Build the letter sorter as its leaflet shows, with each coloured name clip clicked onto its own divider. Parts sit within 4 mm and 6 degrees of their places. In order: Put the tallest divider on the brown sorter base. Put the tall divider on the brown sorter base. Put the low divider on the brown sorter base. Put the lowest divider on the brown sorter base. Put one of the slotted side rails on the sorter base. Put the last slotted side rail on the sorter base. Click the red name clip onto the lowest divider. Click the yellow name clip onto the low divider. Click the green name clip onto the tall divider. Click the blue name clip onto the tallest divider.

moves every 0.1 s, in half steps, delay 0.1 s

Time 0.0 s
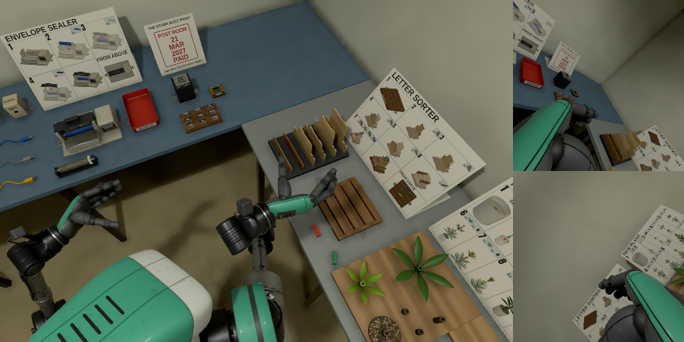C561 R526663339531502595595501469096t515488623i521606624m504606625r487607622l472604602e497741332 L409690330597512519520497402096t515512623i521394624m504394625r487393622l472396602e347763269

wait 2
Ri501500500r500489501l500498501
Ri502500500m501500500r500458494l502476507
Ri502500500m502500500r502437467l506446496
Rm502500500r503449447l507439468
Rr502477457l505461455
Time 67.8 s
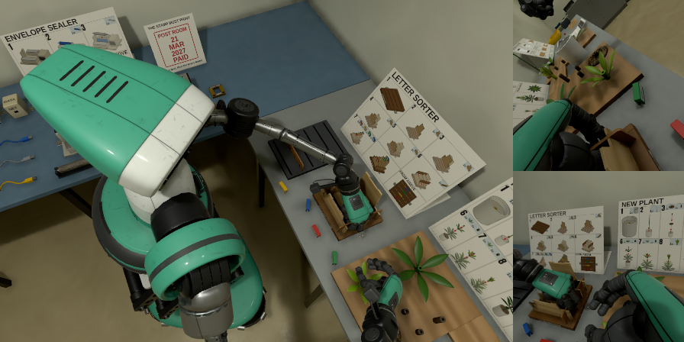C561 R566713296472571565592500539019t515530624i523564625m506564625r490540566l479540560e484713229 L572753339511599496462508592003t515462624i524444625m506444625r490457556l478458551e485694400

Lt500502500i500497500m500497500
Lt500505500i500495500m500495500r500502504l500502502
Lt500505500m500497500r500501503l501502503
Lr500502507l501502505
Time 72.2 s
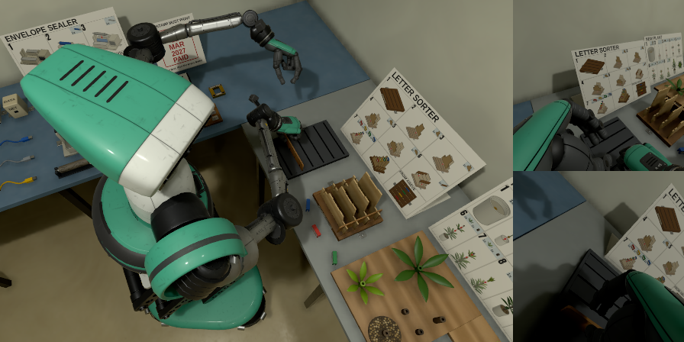C561 R526752422510599496591492540019t515530624i523564625m506564625r490540566l479540560e513707329 L523702446509576436401500486019t515470624i524436625m506436626r490459566l479461559e412673456

R501528499e503494500
Re501498501
hold
Rt500502500i500497500m500497500
Rt500504500i500495500m500495500
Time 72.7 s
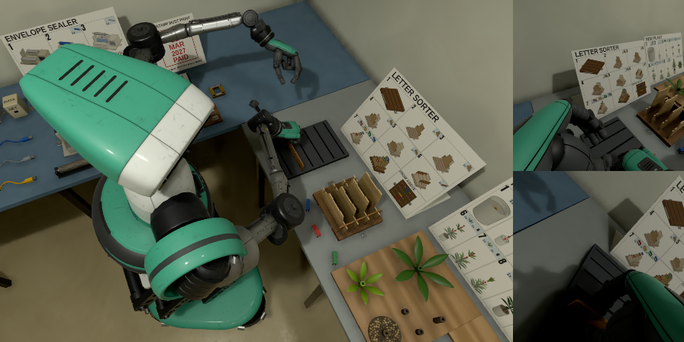C561 R526756422509600497591492540019t515530624i523564625m506564625r490540566l479540560e514706329 L523702446509576436401500486019t515470624i524436625m506436626r490459566l479461559e412672456

Rt500504500i500495500m500495500
Rt500504500i500494500m500495500
Rt500504500i500494500m500495500
Rt500504500i500494500m500495500
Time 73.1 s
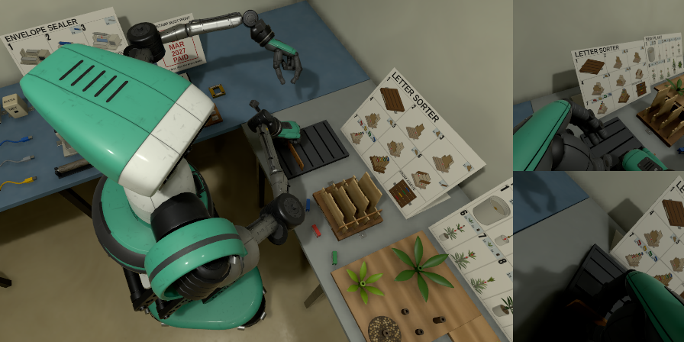C561 R527756422509600497591493540009t515534624i524559626m506558626r490540566l479540560e514706329 L523702445509576436401500486019t515470624i524436625m506436626r490459566l479461559e412672456

Rt500504500i500494500m500494500
Rt500504500
Rt500505498i499497498m500498498
Rt501513495i498494497m500495496r500501498l500500498
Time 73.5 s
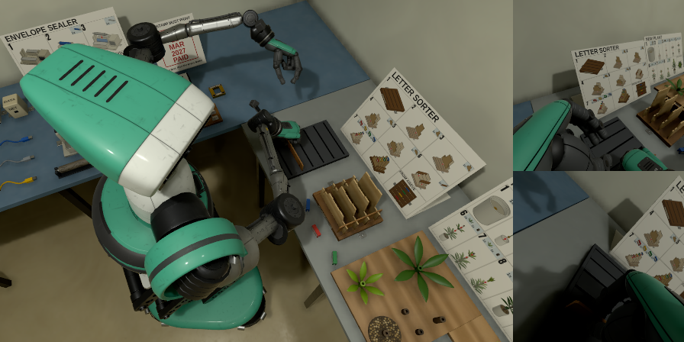C561 R527756422509600497591492540001t515537625i524553626m506553626r490540566l479540560e514706329 L523702445509576436401500486019t515470624i524436625m506436626r490459566l479461559e412672456

Rt502521491i497491495m499492494r500500497
Ri498490495m499491495r500500497l501500497
R500496500t502520492i498489495r500500497
R500486500r500500497l501501498e510486505
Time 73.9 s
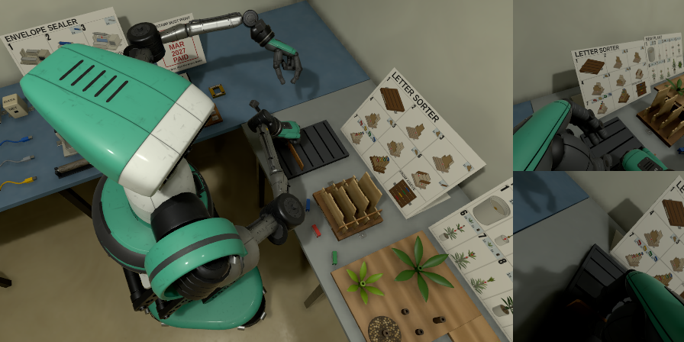C561 R527756422509600497591493540000t515539624i524553625m506553625r490540563l479540557e514706329 L523702446509576436401500486019t515470624i524436625m506436626r490459566l479461559e412672456

R500472500i497489496r500500497l500500498e518472505
R501464499r500500497l500500498e524466505
R500466497e521466505
R500480497t503520492r500501497l500501498e514478503
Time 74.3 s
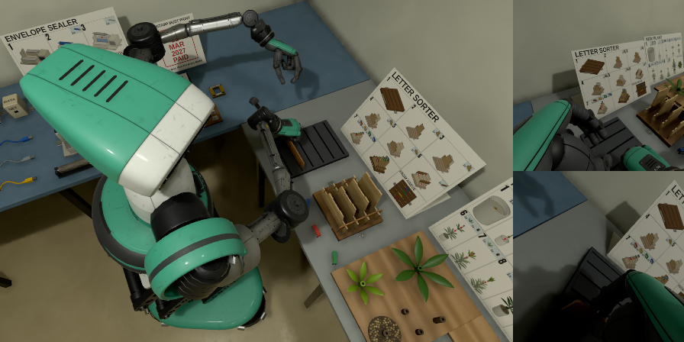C561 R527752422510600497591492540000t515539624i524552625m506553625r490540560l479540555e517702329 L523702446509576436401500486019t515470624i524436625m506436626r490459566l479461559e412672456

R500490500
hold
Rr500501499l500501498
hold
R502498493500496500500
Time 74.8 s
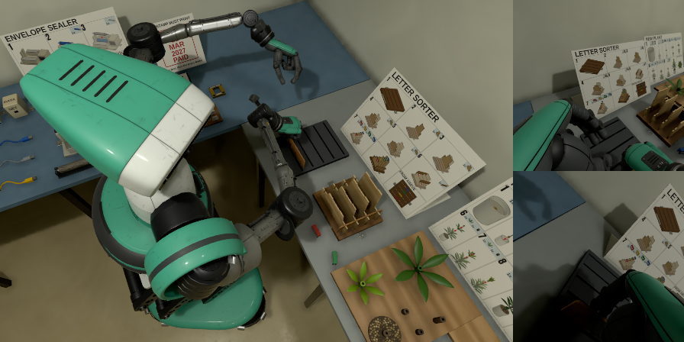C561 R527749422509600497591493540000t515539624i524552626m506553625r490541557l478541552e519699330 L523702446509576436401500486019t515470624i524436625m506436626r490459566l479461559e412672456

R509494481500486500500r499501499
R520490468500474500500 L499506487500498500500
R526488460500466500500 L502514466499494499500
R529486455500462500500 L504526442497492500500
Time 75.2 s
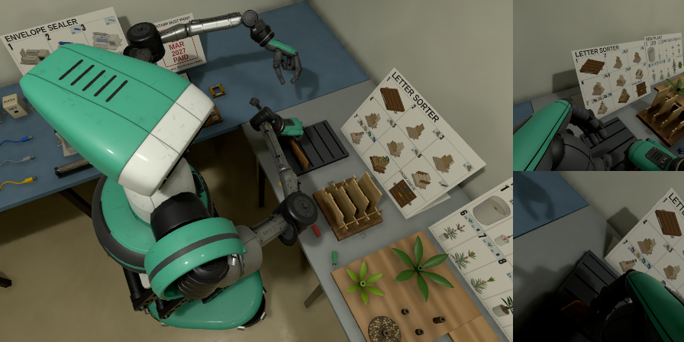C561 R528748419510600498587492548000t515539624i524552626m506553625r490542556l478542551e523700324 L523702445510576436401500485019t515470624i524436625m506436626r490459566l479461559e412672456

R528486453500462500500 L505534425496490498500
R528486453500462500500e545484421 L504540412494488500500
R526486452499460501500 L504542410493488498500e486498499
R529486452499460501500 L504542410493488498500e494500500
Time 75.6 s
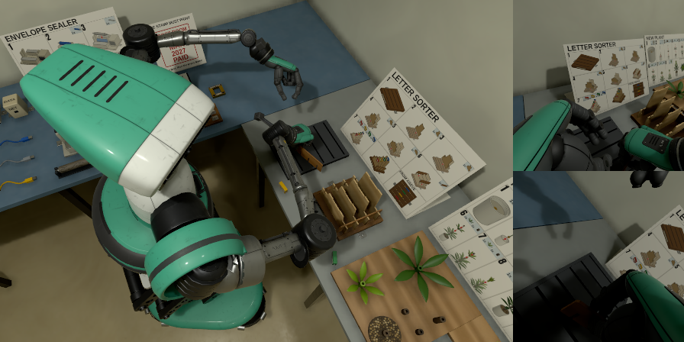C561 R534746410511599501572492569000t515539624i524552626m506553625r490542556l478542551e532698309 L524708431514574434402500479019t515470624i524436625m506436626r490459566l479461559e409673456

R528486453499460501500 L504540412494488497500
R529486455500460500500 L504536421496490498500
R528488456500460500500 L503530435496492498500
R526488460501462501500 L502518458496494498500
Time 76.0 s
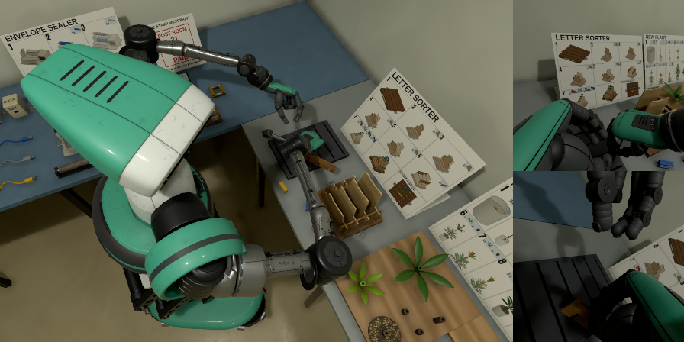C561 R540743400511599504547492588000t515539624i524552626m506553625r490542556l478542551e539693290 L525717412521571433404500471019t515470624i524436625m506436626r490459566l479461559e410674456

R524490464500462503500 L501510480
R523490466500460500500
R523492468500460500500
R521494470500460500500e506472468
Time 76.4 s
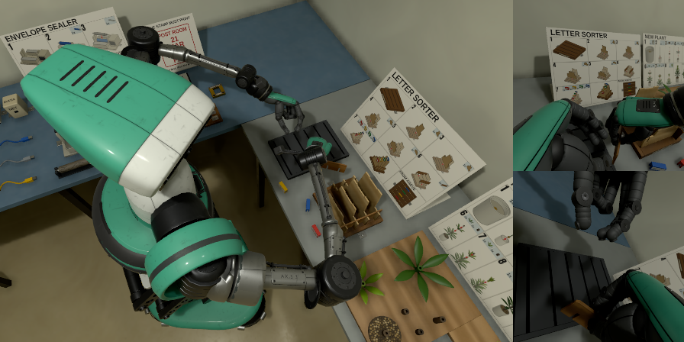C561 R544741393509599506525492597000t515539624i524552626m506553625r490542556l478542551e540689282 L526719408523570432405500469019t515470624i524436625m506436626r490459566l479461559e410675456

R521494473499462501500
R520494471500460500500
R520494471501460501500
R521494470500460500500i497488495m500492496r500501500
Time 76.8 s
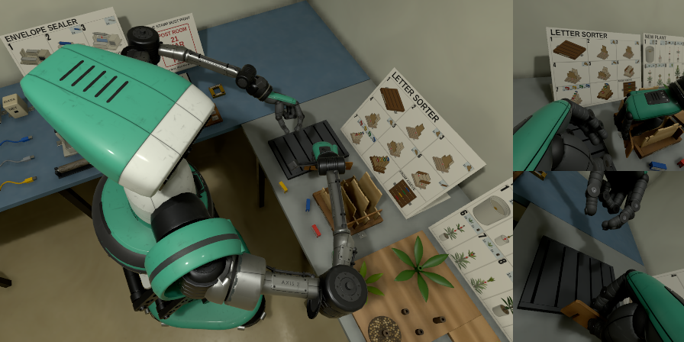C561 R549740387508599508494492600000t515539624i524552626m506553625r489542556l478542551e541685275 L526719408523570432405500469019t515470624i524436625m506436626r490459566l479461559e410675456

R521494473500460500500
R523496466500462500500
R528496450500468500500
R530500441500478500500
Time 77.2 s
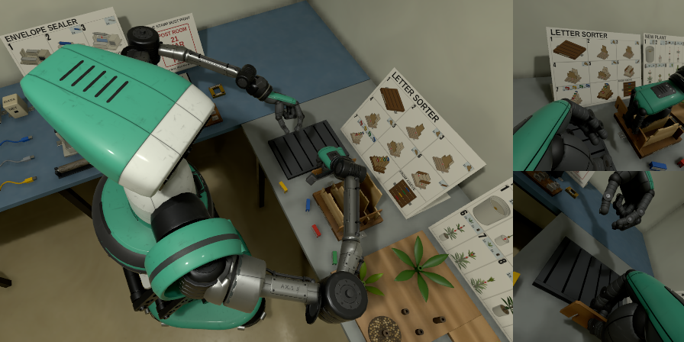C561 R553739382506599510471492595000t515539624i524552625m506553625r490543556l478542551e540685274 L526719408523570432405500469019t515470624i524436625m506436626r490459566l479461559e410675456

R527504438500488500500e493496463 L499498499
R519504453
R511502476499498501500
R502500496
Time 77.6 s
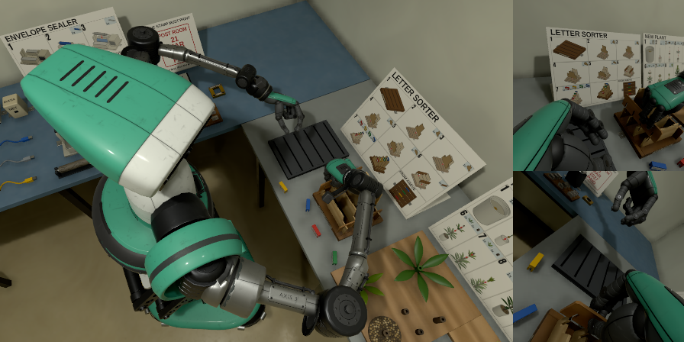C561 R558739370505599511461492592000t515539624i524552625m506553625r490543556l478542551e539685266 L526719408523570432405500469019t515470624i524436625m506436626r490459566l479461559e410675456

hold
hold
R501498501501504499500
R501498501500506497500
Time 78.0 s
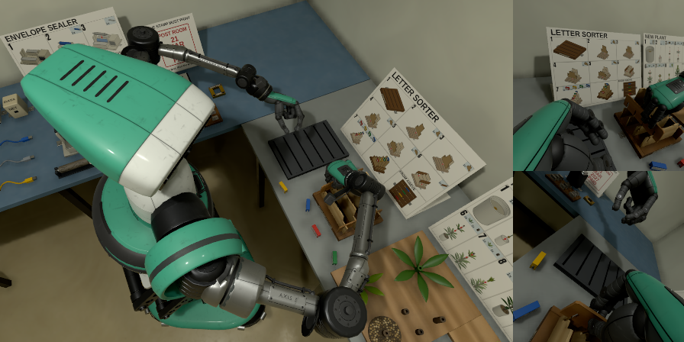C561 R558739370504599510461492592000t515539624i524552625m506553625r490543556l478542551e539685267 L526719408523570432405500469019t515470624i524436625m506436626r490459566l479461559e410675456

R500502503500508497500
R501506504500506497500
hold
hold
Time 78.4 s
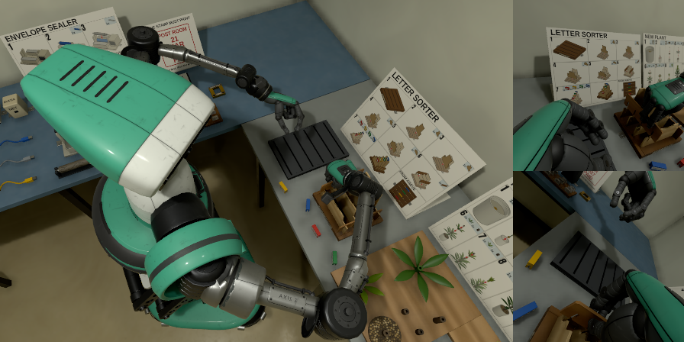C561 R559740370506599510465492593000t515539624i524552625m506553625r490543556l478542551e539685266 L526719408523570432405500469019t515470624i524436625m506436626r490459566l479461559e410675456

hold
R500500497
hold
R501500499501502501500
Rt504520492
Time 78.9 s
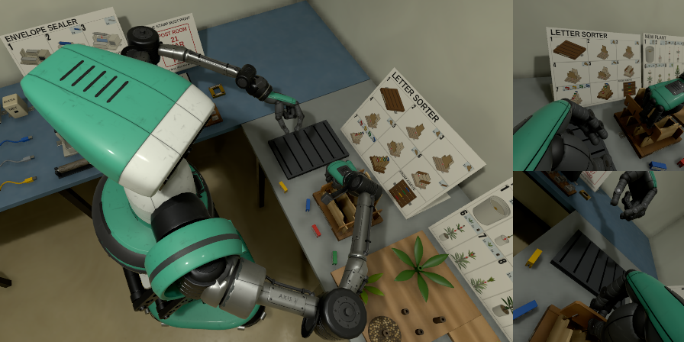C561 R559740370506599511465492593000t515539624i524552625m506553625r490543556l478542551e538685266 L526719408523570432405500469019t515470624i524436625m506436626r490459566l479461559e410675456

hold
hold
R499504499
R499508499
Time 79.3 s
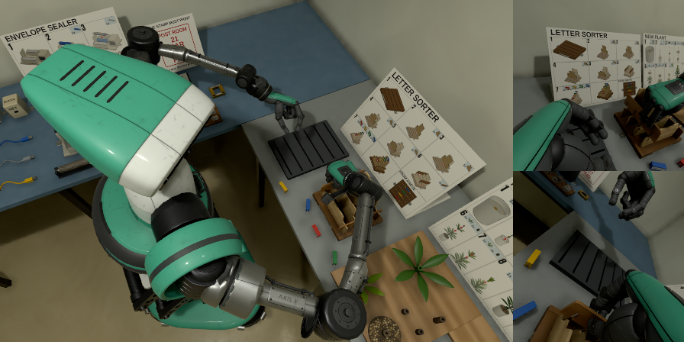C561 R559740370506599511466492594000t515539624i524552625m506553625r490543556l478542551e538685266 L526719408523570432405500469019t515470624i524436625m506436626r490459566l479461559e410675456

R499514499
R500520500
R500524500
R500526500
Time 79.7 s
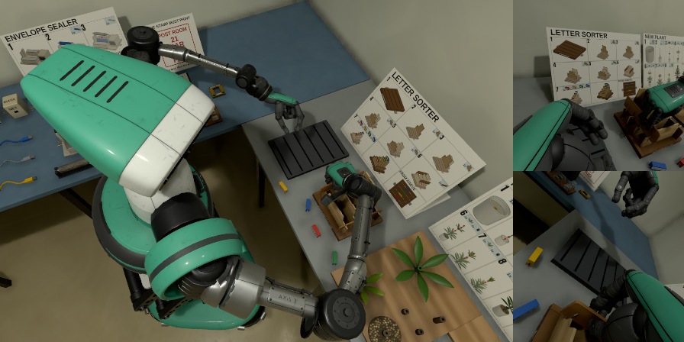C561 R559744370506599511466492594000t515539624i524552625m506553625r490543556l478542551e538687266 L526719408523570432405500469019t515470624i524436625m506436626r490459566l479461559e410675456

R500520500
R500516500
R500512500
R500514500
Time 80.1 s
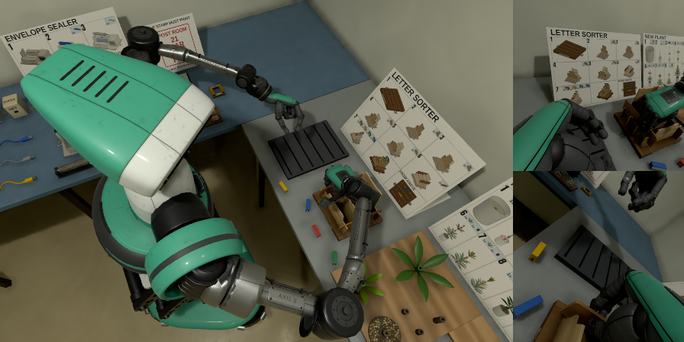C561 R559747370506599511466492594000t515539624i524552625m506553625r490543556l478542551e538688266 L526719408523570432405500469019t515470624i524436625m506436626r490459566l479461559e410675456

R500510500
hold
hold
R503498500
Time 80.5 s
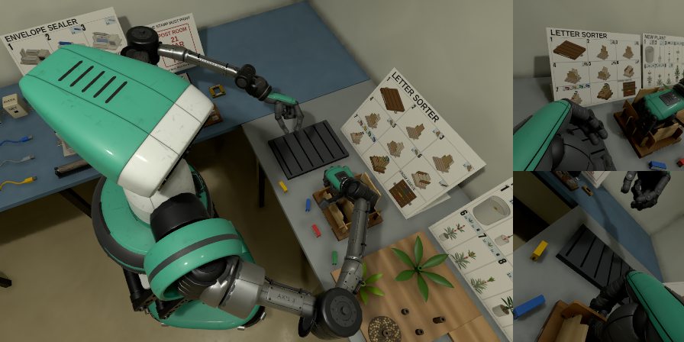C561 R559749370506599511466492594000t516539624i524552625m506553625r490543556l478542551e538689267 L525719408523570432405500469019t515470624i524436625m506436626r490459566l479461559e410675456

R503490500
R503482500
R501480499
R499486499
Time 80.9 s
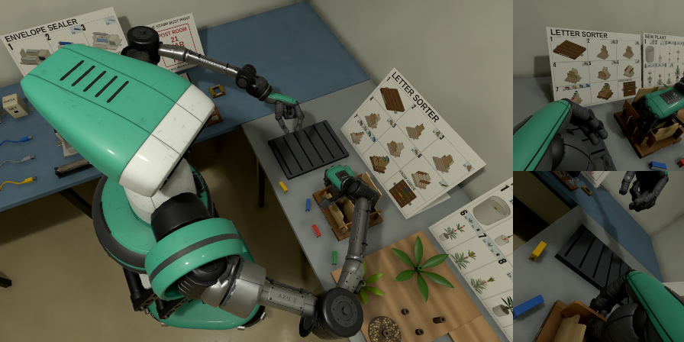C561 R559747370506599511466492594000t516539624i524552625m506553625r490543556l478542551e538689266 L526719408523570432405500469019t515470624i524436625m506436626r490459566l479461559e410675456

R499494499
hold
hold
R500502500499498501500
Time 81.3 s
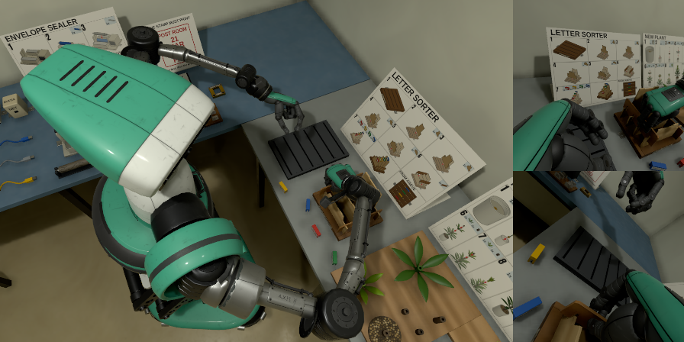C561 R559745370506599511466492594000t516539624i524552625m506553625r490543556l478542551e538688266 L526719408523570432405500469019t515470624i524436625m506436626r490459566l479461559e410675456

R499504501500496503500
R499502501500496503500
hold
hold
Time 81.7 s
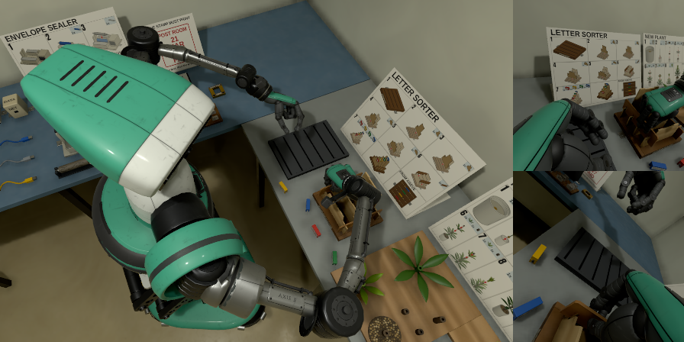C561 R559746370504599511464491593000t516539624i524552626m506553625r490543556l478542551e538688267 L526719408523570432405500469019t515470624i524436625m506436626r490459566l479461559e410675456

hold
R501502499
R501506499499498499500
R501510499
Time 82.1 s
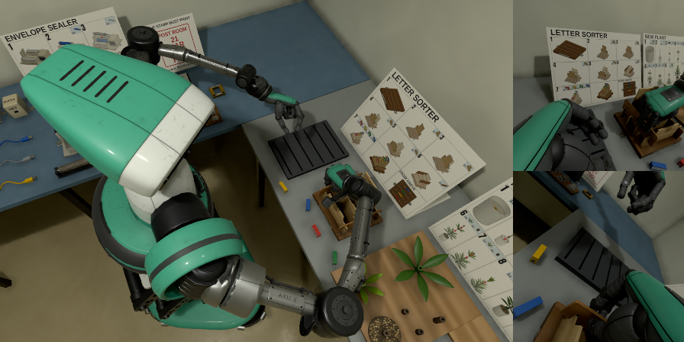C561 R559746370504599511464492593000t516539624i524552625m506553625r490543556l478542551e538688267 L526719408523570432405500469019t515470624i524436625m506436626r490459566l479461559e410675456

R500510500
R500510500i496487494m499492497
R500512500e501498501
hold
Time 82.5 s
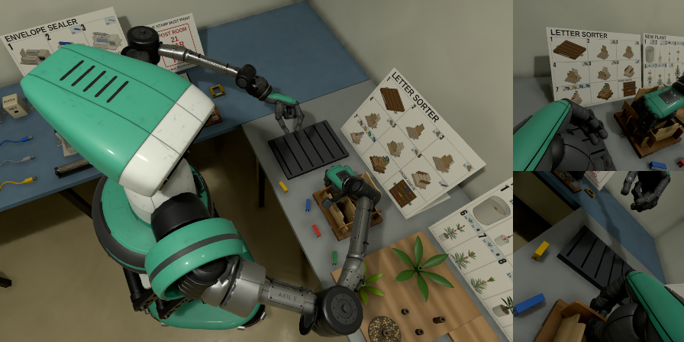C561 R559749370505599510463492593000t515539624i523552625m506553626r490543556l478542551e538689268 L526719408523570432405500469019t515470624i524436625m506436626r490459566l479461559e410675456

R500502500
hold
R499500499
hold
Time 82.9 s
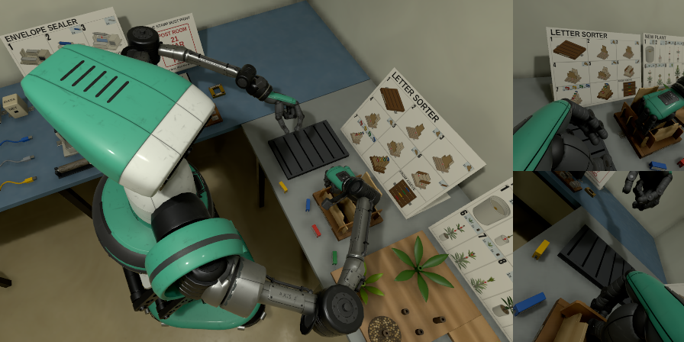C561 R559749370505599510463492593000t515539624i523552625m506553626r490543556l478542551e538689268 L526719408523570432405500469019t515470624i524436625m506436626r490459566l479461559e410675456

R499504499
R499512499501500499500
R499518499503500497500
R499520499503500497500
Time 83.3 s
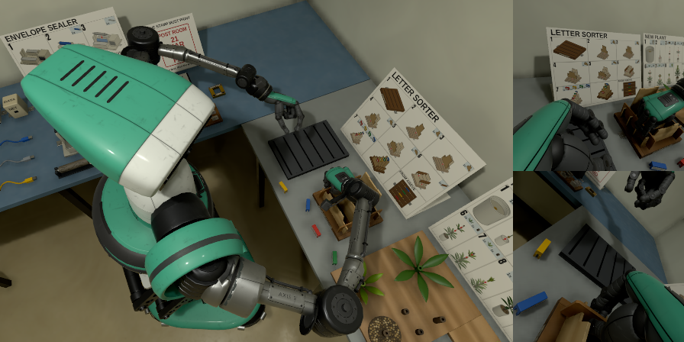C561 R559751370505599511463492593000t515539624i523552625m506553626r490543556l478542551e538689268 L526719408523570432405500469019t515470624i524436625m506436626r490459566l479461559e410675456

R500514500503500497500
R500508500
hold
hold
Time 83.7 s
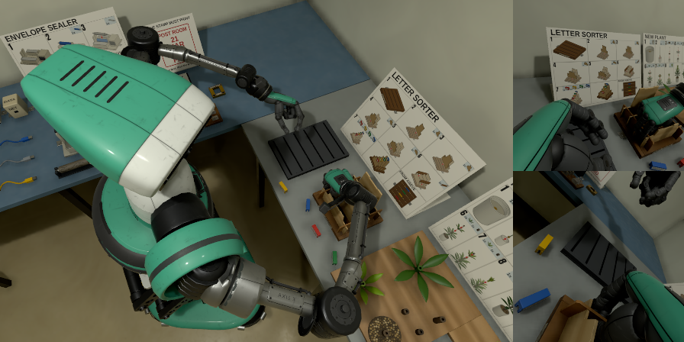C561 R559753370507599512463491593000t515539624i523552625m506553626r490543556l478542551e537691267 L526719408523570432405500469019t515470624i524436625m506436626r490459566l479461559e410675456

Rt502510497i499494498m500496498
Rt501500500i500499500m500499500
Rt500499500i500501500m500501500
Rt500499500i499502500m500502500
Rt500499500i500502500m500502500
Rt500498500i500503500m500503500
Rt500494500i500507500m500506500r500498503l501498502
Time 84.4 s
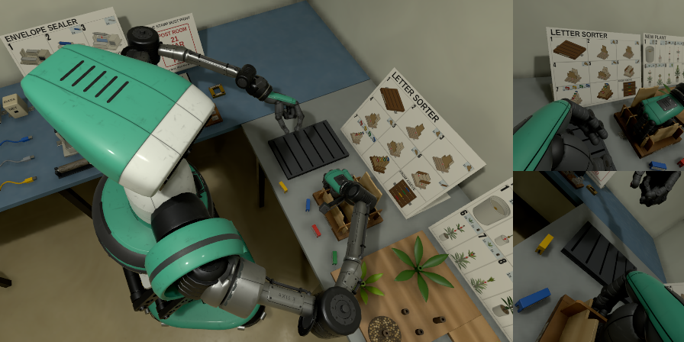C561 R559753370507599512463491593004t515536624i523555626m506556626r490543556l478542551e537691267 L526719408523570432405500469019t515470624i524436625m506436626r490459566l479461559e410675456

Rt500495500r500497504l500499503
Rt500498500r500498506l501498506
Rl500500504
R500484500m500500499l500500502
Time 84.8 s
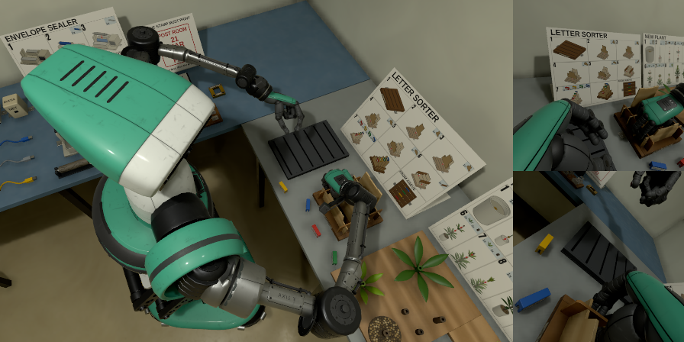C561 R559753370507599512463491593014t515532624i523561626m506561626r490540560l478540554e537691267 L526719408523570432405500469019t515470624i524436625m506436626r490459566l479461559e410675456

R499458501m500500499r500500502l500500502
R497434500501502501500i501500500r500500502
R496424496501506504500r500500502
R496434487504514507500t500495500i500505499m500506500r500500502l501500501
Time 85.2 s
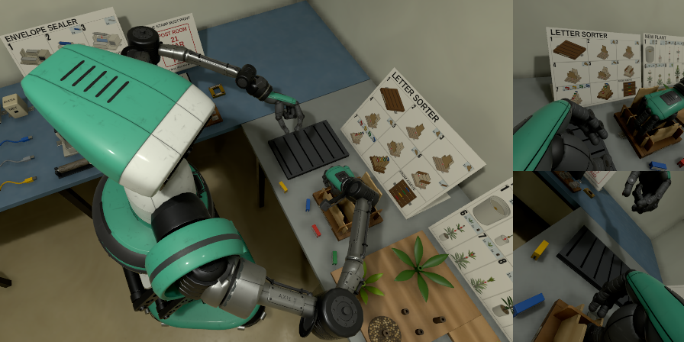C561 R559746370506599513464491593014t515532624i523561626m506561625r490540564l478540558e538688266 L526719408523570432405500469019t515470624i524436625m506436626r490459566l479461559e410675456

R496460474508522512500t500494500e489480456
R493482466512530516500t500495500l501500501
R492490461512534519500
R491494460512534519500
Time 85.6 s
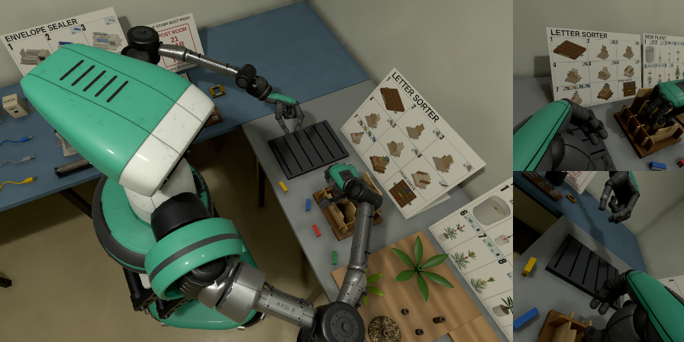C561 R557737365500598518481482597024t515527624i523566625m506567625r490540566l479540559e534684255 L526719408523570432405500469019t515470624i524436625m506436626r490459566l479461559e410675456

R492494461511534517500
R492496461511534517500
R492496461511534517500
R492498461513534518500
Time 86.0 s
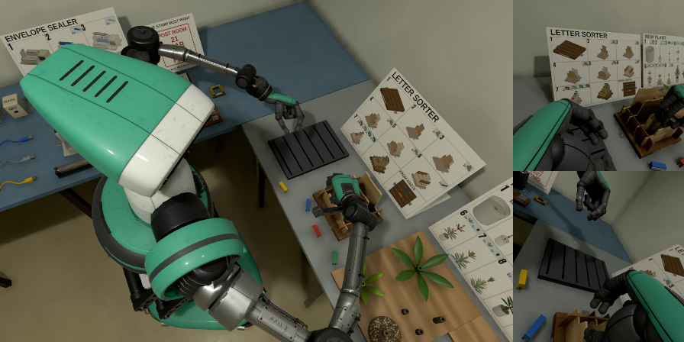C561 R556736359494597525504475597025t515527624i523566625m506567625r490540566l479540559e530683246 L526719408523570432405500469019t515470624i524436625m506436626r490459566l479461559e410675456

R491502460513534518500
R491510460512534519500
R492514461511534517500
R492522461511534517500
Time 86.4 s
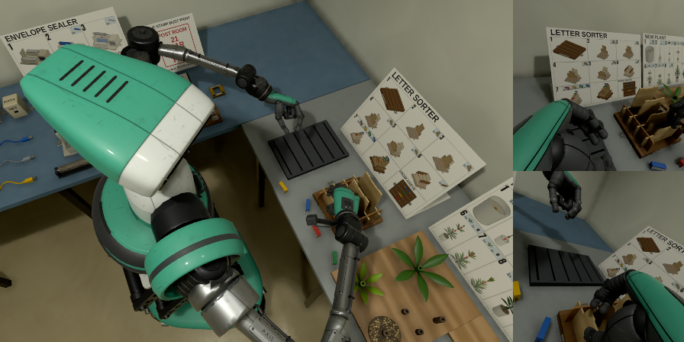C561 R554736350489592537533468589025t515527624i523566625m506567625r490540566l479540559e521679234 L526719408523570432405500469019t515470624i524436625m506436626r490459566l479461559e410675456

R492526461512534516500
R490528463511532515500
R490524468509528513500
R494522473509524513500
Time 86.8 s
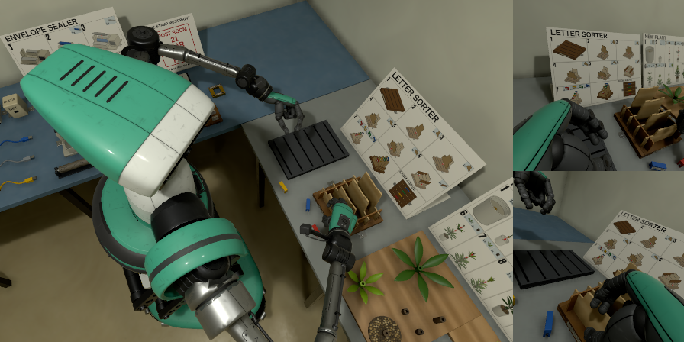C561 R552740344489588545553467578025t515527624i523566625m506567625r490540566l479540559e517677230 L526719408523570432405500469019t515470624i524436625m506436626r490459566l479461559e410675456

R495522477508522512500
R494520478507520510500
R494518478505518509500
R495516480505518509500
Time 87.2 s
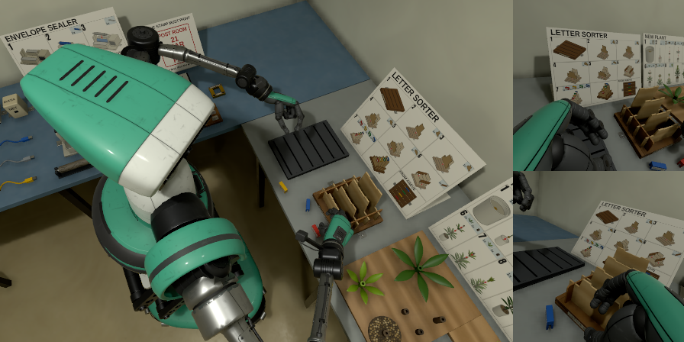C561 R551745339489584552568468566025t515527624i523566625m506567625r490540566l479540559e511678226 L526719408523570432405500469019t515470624i524436625m506436626r490459566l479461559e410675456

R495518480507518510500e482508489
R494520478507520510500e479510489
R494522476507522510500e479508489
R493522477507522510500
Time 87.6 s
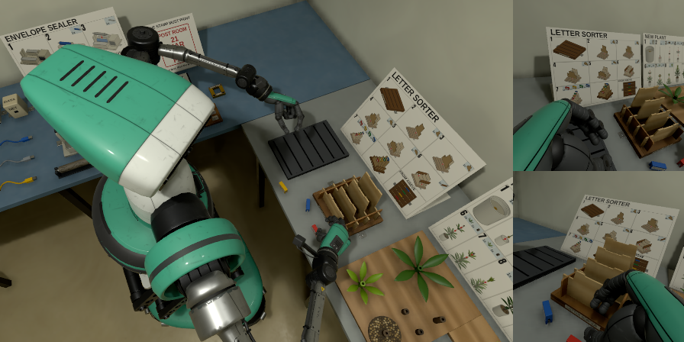C561 R550748335490582556576470557025t515527624i523566625m506567625r490540566l479540559e508679224 L526719408523570432405500469019t515470624i524436625m506436626r490459566l479461559e410675456

R493520477508520509500
R494516481508516509500
R496510487
R499502496501504501500
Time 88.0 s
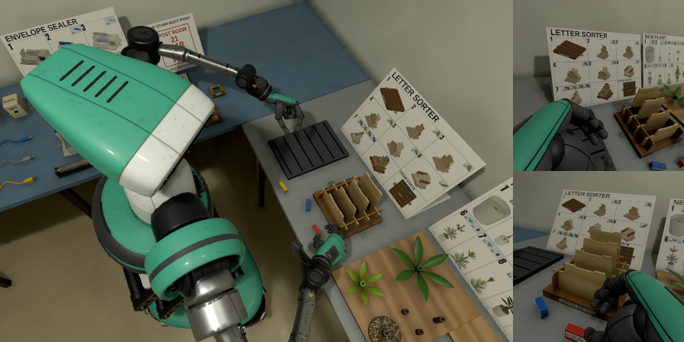C561 R548752331492578562586473544025t515527624i523566625m506567625r490540566l479540559e503682221 L526719408523570432405500469019t515470624i524436625m506436626r490459566l479461559e410675456

hold
R500500500
R500502500
R497512508
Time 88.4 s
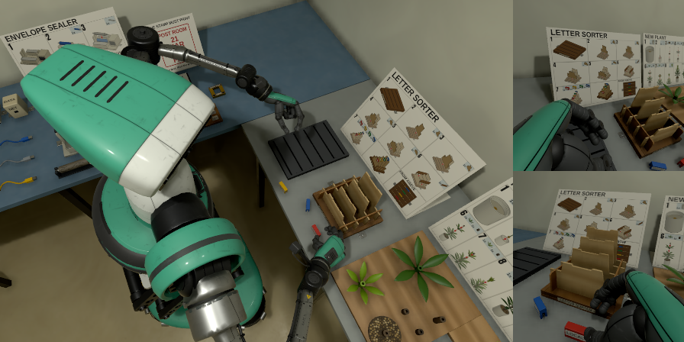C561 R549752331493578562586473543025t515527624i523566625m506567625r490540566l479540559e502683221 L526719408523570432405500469019t515470624i524436625m506436626r490459566l479461559e410675456

R492526518
R490534525
R489536524
R490532522499500501500
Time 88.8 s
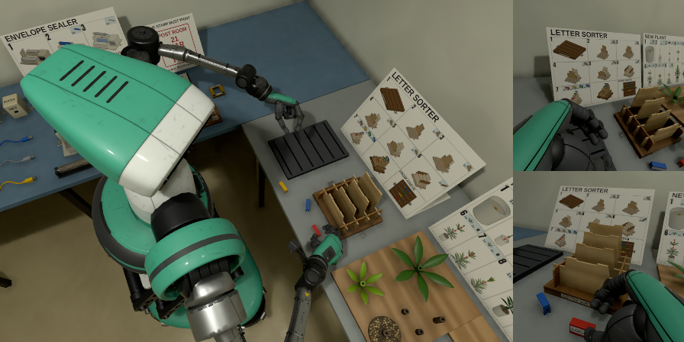C561 R547757333493578562586473543025t515527624i523566625m506567625r490540566l479540559e502688223 L526719408523570432405500469019t515470624i524436625m506436626r490459566l479461559e410675456

R491532519
R492520512
R496510504
hold
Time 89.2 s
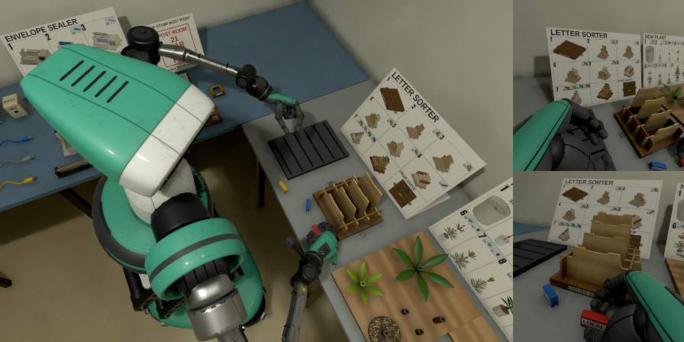C561 R546762337492578562586474543023t516529624i523566625m506567625r490540566l479540559e502695225 L526719408523570432405500469019t515470624i524436625m506436626r490459566l479461559e410675456

hold
R503504497t498497501
R503504497501500499500t498500501i500499501m500498501
R503504497t498503500i500497500m500496500
Rt498504500i500496500m500495500
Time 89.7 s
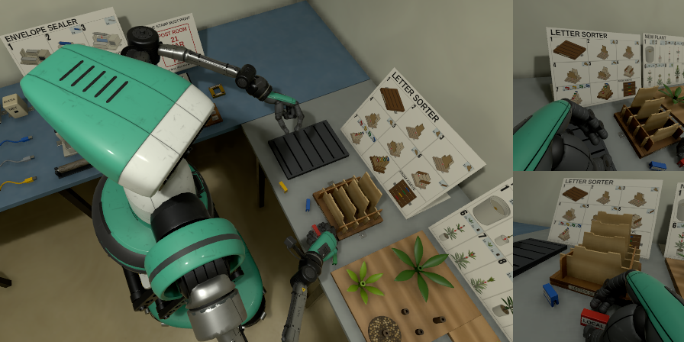C561 R546762337493578562586473543022t517529624i523566625m506566626r490540566l479540559e501696225 L525719408523570432405500469019t515470624i524436625m506436626r490459566l479461559e410675456

Rt498504500i500495500m500494500
Rt498503500i500496500m500495500
Rt497503500i500495500m500495500
Rt497503500i500495500m500494500
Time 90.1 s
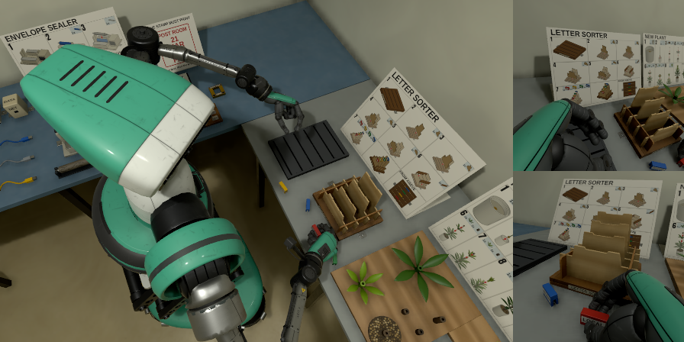C561 R546763337493578562586473543012t518533624i523561625m506560626r490540566l479540559e501696225 L526719408523570432405500469019t515470624i524436625m506436626r490459566l479461559e410675456

Rt497498500i501500500
Rt498503499i500498499m500499499
Rt499508498i499497499m500498498r500500498l500500499
Rt499512496i499495498m500496497r500500497l500500497
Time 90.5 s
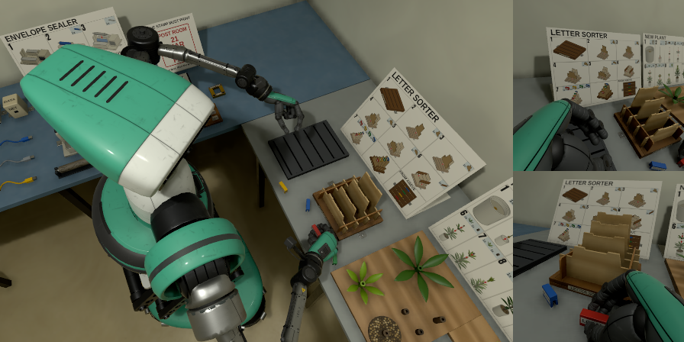C561 R546763337493578563586473543010t517533624i524560625m506557626r490540566l479540559e501696225 L526719408523570432405500469019t515470624i524436625m506436626r490459566l479461559e410675456

Ri499494498
R501498499t499511497i499493498m500494498r500500497l501500498
R501482499r500500497l501501498
R503460500t499509498i499495499l501501498
